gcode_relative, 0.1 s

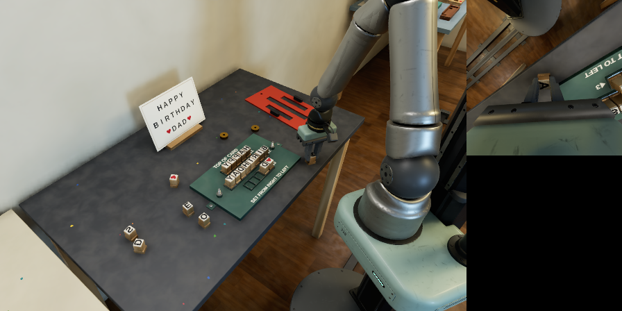R 56 -324 18, 0 0 -100, 100 -1 0, 21. Base. Camera 594 367 786, -26 -69 -68, -93 36 0

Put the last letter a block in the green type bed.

G91 G1 X3.2 Y-0.2 Z4.9 A0.0 B0.0 C-1.0 S0.0
